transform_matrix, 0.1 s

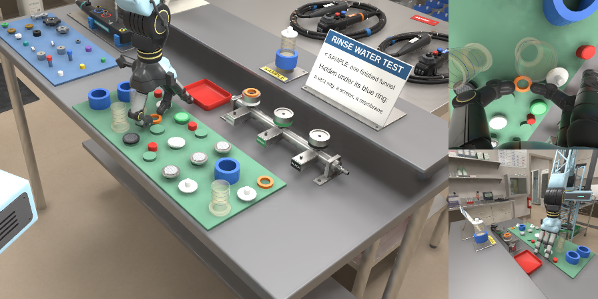R 727 20 866, 4 0 -100, 99 -12 4, 27, tips 0 -27 158, 30 117 164, 0 23 160, -30 114 166. Camera -231 -595 1626, 73 32 -60, 42 -91 4
matrix: 0.123 0.992 0.038 0.727 0.992 -0.122 -0.003 0.020 0.002 0.038 -0.999 0.866; gripper: 0.027; thumb: 0.000 -0.027 0.158; index: 0.030 0.117 0.164; middle: 0.000 0.023 0.160; ring: -0.030 0.114 0.166

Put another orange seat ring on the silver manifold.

matrix: 0.122 0.992 0.038 0.727 0.992 -0.122 -0.003 0.020 0.002 0.038 -0.999 0.876; gripper: 0.011; thumb: 0.000 -0.024 0.157; index: 0.030 0.111 0.168; middle: 0.000 0.019 0.158; ring: -0.030 0.113 0.167
